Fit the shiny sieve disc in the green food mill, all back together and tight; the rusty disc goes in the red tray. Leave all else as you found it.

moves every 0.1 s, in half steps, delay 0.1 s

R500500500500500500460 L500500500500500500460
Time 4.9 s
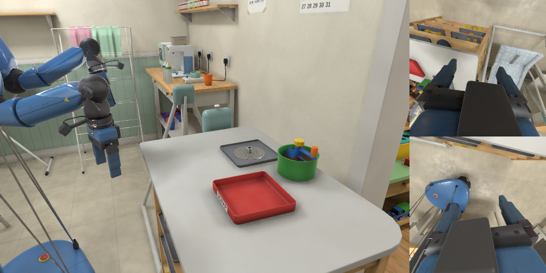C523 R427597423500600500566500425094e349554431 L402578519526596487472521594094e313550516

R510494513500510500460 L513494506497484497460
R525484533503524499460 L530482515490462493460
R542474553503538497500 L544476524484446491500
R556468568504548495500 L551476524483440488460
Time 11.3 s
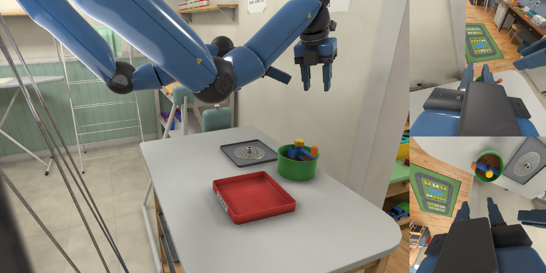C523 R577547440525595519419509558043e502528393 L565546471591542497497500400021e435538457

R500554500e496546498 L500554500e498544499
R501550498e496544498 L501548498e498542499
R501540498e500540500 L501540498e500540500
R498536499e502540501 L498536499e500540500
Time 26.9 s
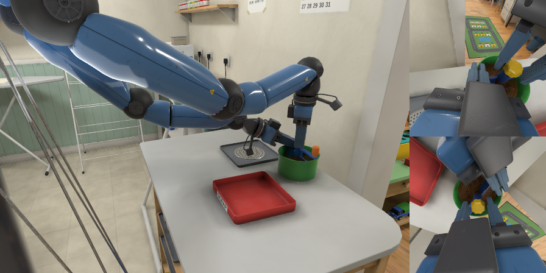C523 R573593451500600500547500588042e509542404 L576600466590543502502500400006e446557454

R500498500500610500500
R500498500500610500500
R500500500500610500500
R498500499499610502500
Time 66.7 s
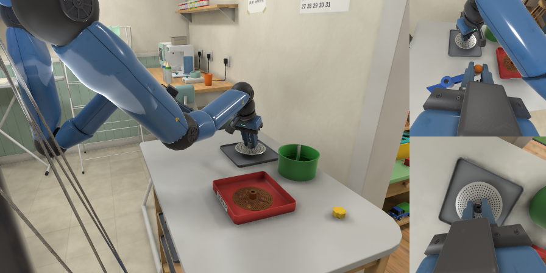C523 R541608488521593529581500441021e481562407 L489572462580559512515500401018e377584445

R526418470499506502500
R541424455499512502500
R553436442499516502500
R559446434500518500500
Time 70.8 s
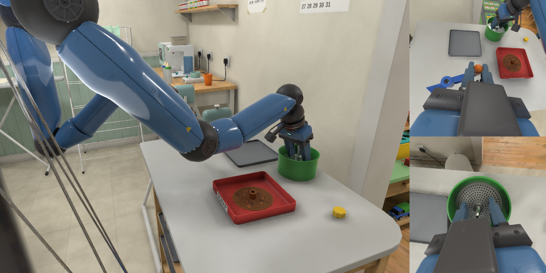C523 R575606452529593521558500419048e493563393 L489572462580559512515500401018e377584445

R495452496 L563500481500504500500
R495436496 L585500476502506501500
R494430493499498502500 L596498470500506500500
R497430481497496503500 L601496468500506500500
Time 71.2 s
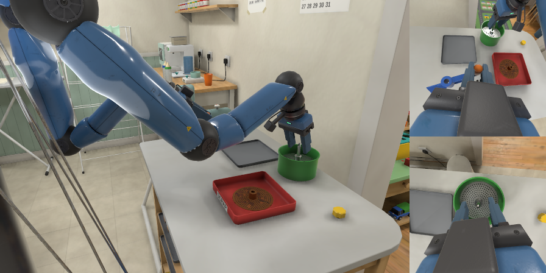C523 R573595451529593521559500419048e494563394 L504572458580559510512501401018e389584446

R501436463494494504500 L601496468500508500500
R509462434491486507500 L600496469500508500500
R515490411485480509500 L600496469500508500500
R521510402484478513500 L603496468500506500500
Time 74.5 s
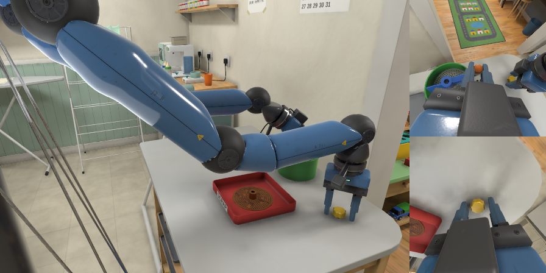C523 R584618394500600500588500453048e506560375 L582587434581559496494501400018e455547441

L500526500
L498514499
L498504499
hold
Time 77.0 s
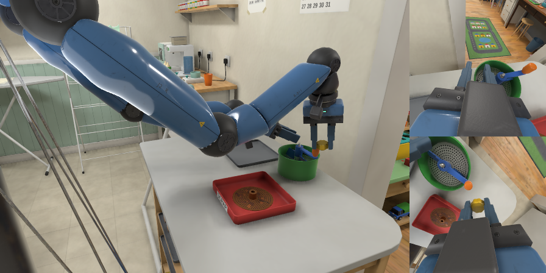C523 R579582426516599507594487468030e504557388 L576595466590543503503500400028e443559454

R484496578497482507500 L504528500
R483500575495482507500
R483506569495484507500
R484512563496484509500 L498500499
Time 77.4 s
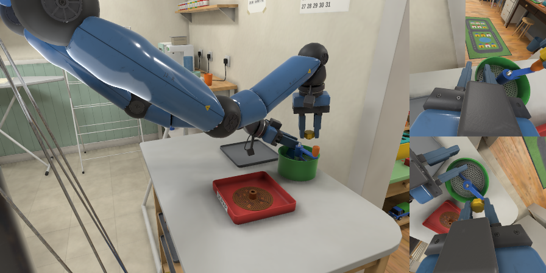C523 R575582443509599505598492482030e506550397 L577600466591542503503500400028e446557454

R488520547495488511500
R493526521493496510500
R497524503494500508500
hold
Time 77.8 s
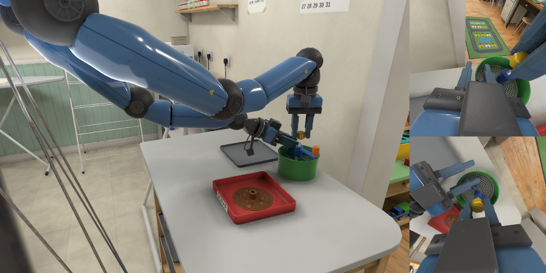C523 R573587451501600501599499489030e508542404 L577600466591542503503500400028e446557454

hold
hold
hold
R500510500
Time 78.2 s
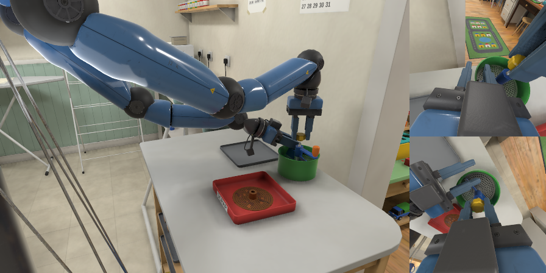C523 R573588451500600500599500489030e509541405 L577600466591542503503500400028e446557454

R501518498
R501520498
R500518500
hold
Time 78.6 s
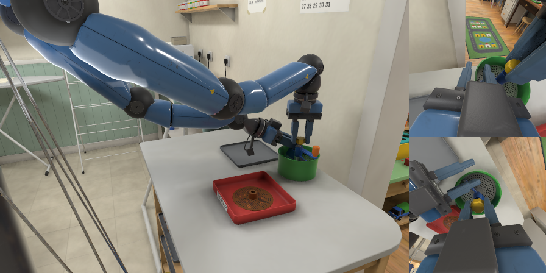C523 R573592451500600500599500489030e509542404 L577600466591542503503500400028e446557454

R500504500
hold
hold
L500500500500500500471
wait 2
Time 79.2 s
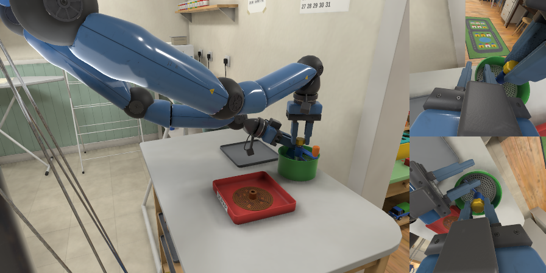C523 R573592451500600500599500489030e509541404 L576600466591542503503500400028e446557454

hold
hold
hold
hold
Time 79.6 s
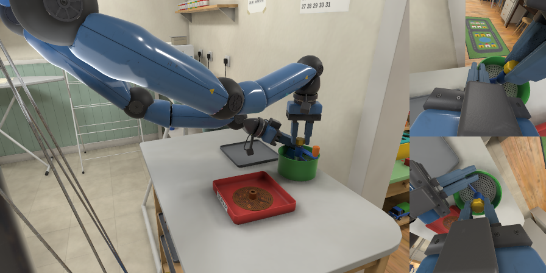C523 R573592451500600500599500489030e509541404 L576600466591542502502500400006e446557454

hold
R500504500500524500500
R500504500500566500500
R502504501500596500500
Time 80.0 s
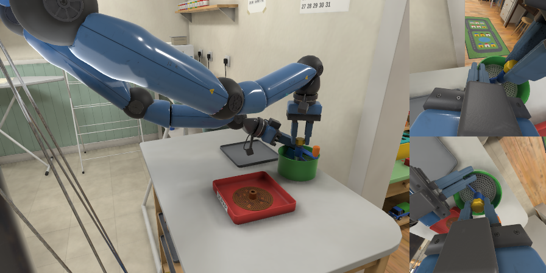C523 R573592451500600500597500475030e509542404 L576600466591542502502500400006e446557455

R502504501500608500500
R499504502500610500500
R499504502501608498500
R499504502500608500500
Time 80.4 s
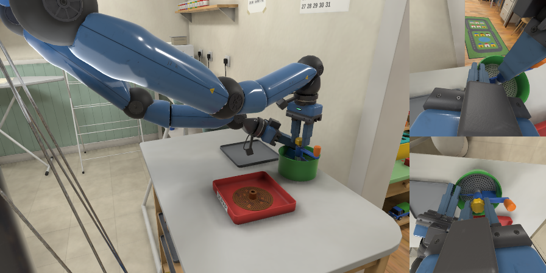C523 R573592451500600500549500413030e509541404 L576600466591542502502500400005e446557454

R499504502502608501500
R499504502502610501500
R497504501500610500500
R497504501500608500500
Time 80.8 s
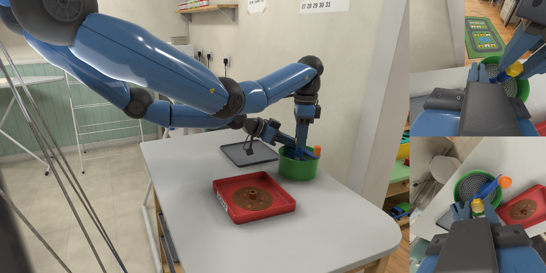C523 R573592451501600500460500408030e509541404 L576600466591542502502500400005e446557454

R497504501502608501500
R498504499502608501500
R498504499502608501500
R497504501502610501500
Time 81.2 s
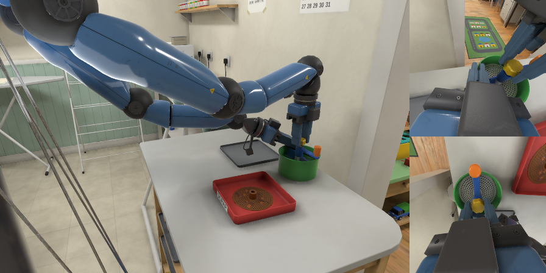C523 R573592451500600500410500456030e509541404 L576600466591542502502500400005e446557454

R497504501500610500500
R497504501500608500500
R498504499500608500500
R498504499500584500500
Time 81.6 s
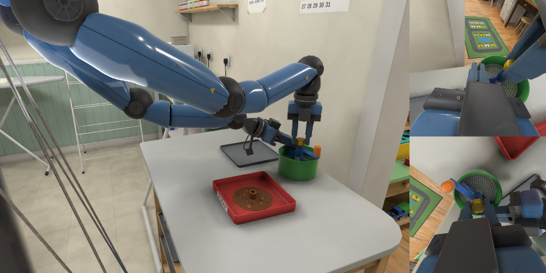C523 R574592451500600500407500536030e509541404 L576600466591542502502500400005e446557455

R497504501500542500500
hold
hold
R496504500500500500512
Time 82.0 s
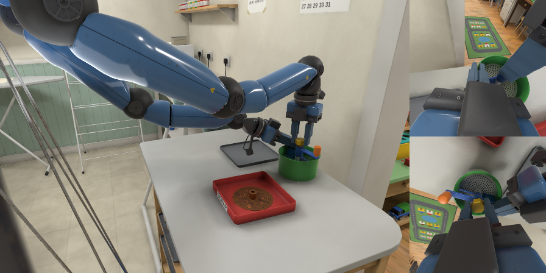C523 R574592451500600500421500561030e509541404 L576600466591542502502500400005e446557454

hold
hold
R500502500
R503500499500492500500
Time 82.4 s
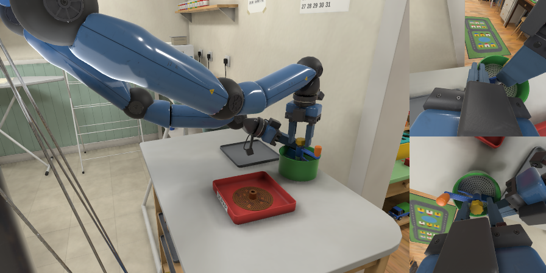C523 R573593451500600500421500561042e509542404 L576600466591542502502500400005e446557454

R501498498500454500500
R500498500500412500500
R500500500500394500500
R502500501500392500500
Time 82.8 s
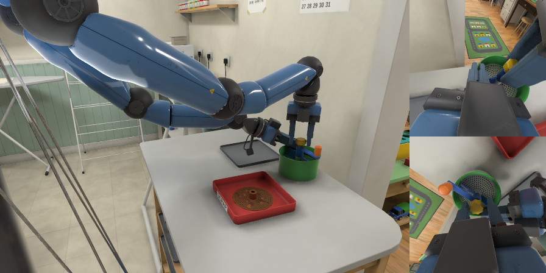C523 R573593451500600500402500520042e509542404 L576600466591542502502500400005e446557454

R500500500500390500500
R501498498500390500500
R501500498500390500500
R502500501500390500500
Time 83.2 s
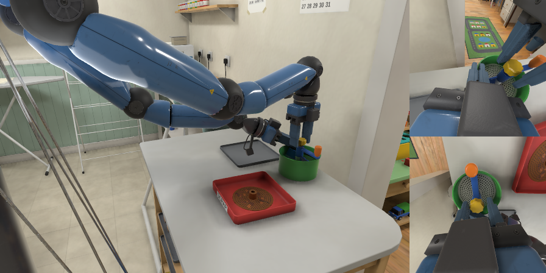C523 R573593451500600500419500441042e509542404 L576600466591542502502500400005e446557454

R502500501500392500500
R500498500500392500500
R501498498500390500500
R501500498500390500500
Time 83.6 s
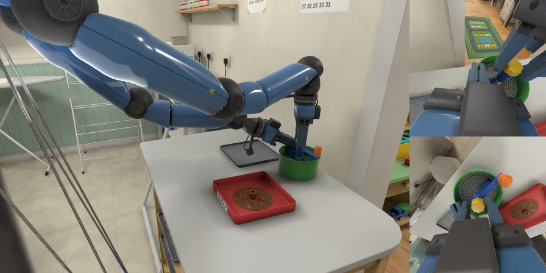C523 R573592451501600500489500401042e509542404 L576600466591542502502500400005e446557454

R500500500500390500500
R500500500498390499500
R502500501498390499500
R502500501500390500500
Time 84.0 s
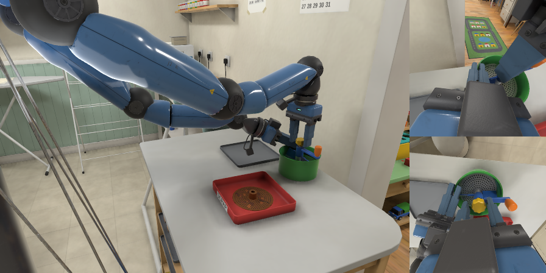C523 R573592451501600500567500425042e509542404 L576600466591542502502500400005e446557454

R501498498500390500500
R501500498500392500500
R500500500500392500500
R500500500498390499500
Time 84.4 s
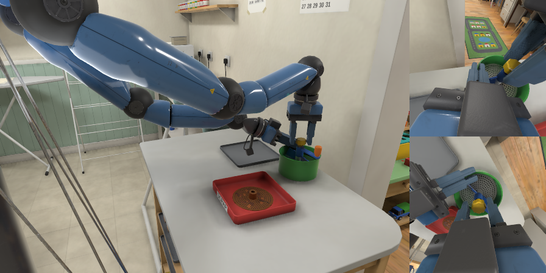C523 R574592451500600501600500499042e509541404 L576600466591542502502500400005e446557454

R500500500498390499500
R500498500500390500500
R503498499500390500500
R503500499500390500500
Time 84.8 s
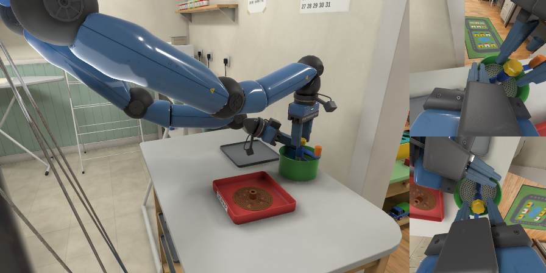C523 R574592451500600500568500573042e509541404 L576600466591542502502500400005e446557454

R500500500500392500500
R500500500500398500500
R500500500500436500500
R500500500500478500500
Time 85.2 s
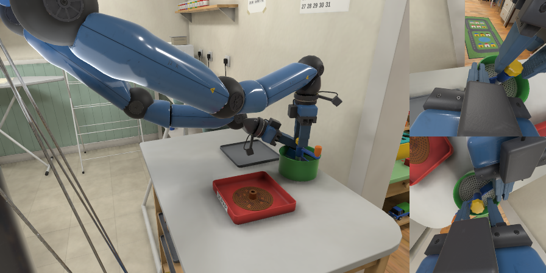C523 R574592451500600500498500600042e509541404 L576600466591542502502500400005e446557454

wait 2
R501500498500500500460
R501500498500500500460
R500500500500500500460
hold
R500500500500500500460
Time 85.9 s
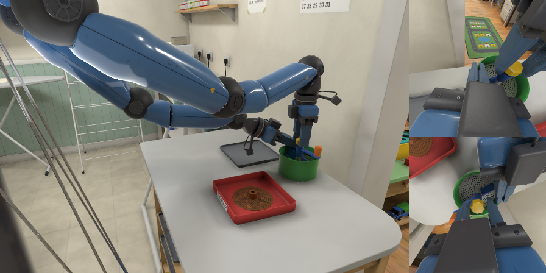C523 R574592451500600500494500600040e509541404 L576600466591542502502500400005e446557454

hold
R500500500500526500500
R500500500500570500500
R500500500500600500500
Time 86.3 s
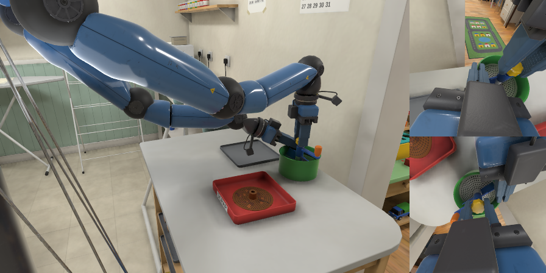C523 R574592451500600500502500600030e509541404 L576600466591542502502500400005e446557454

R500500500500608500500
R500500500500610500500
R500500500500610500500
R500500500500610500500
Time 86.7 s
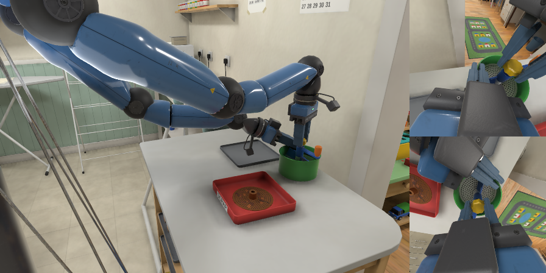C523 R574592451501600500572500569030e509541404 L576600466591542502502500400005e446557454

R500500500502608501500
R498500499502608501500
R498500499500610500500
R498500499500610500500
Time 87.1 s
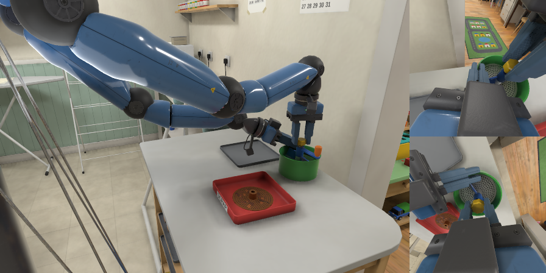C523 R574592451501600500599500483030e509541404 L576600466591542502502500400005e446557454

R498500499500610500500
R498500499500610500500
R498500499502610501500
R497500501502610501500
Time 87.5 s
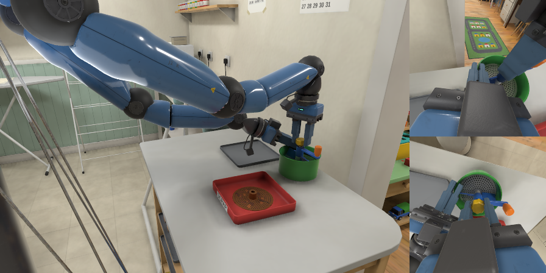C523 R574592451501600500562500422030e509541404 L576600466591542502502500400005e446557454

R496500500500610500500
R496500500500610500500
R496500500502610501500
R497500501502608501500
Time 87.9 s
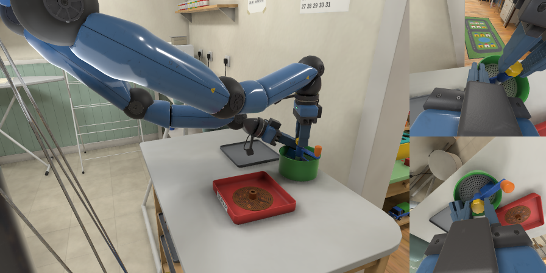C523 R574592451501600500473500404030e509541404 L576600466591542502502500400005e446557454

R497500503500608500500
R497500503500610500500
R497500503502610501500
R497500503502610501500
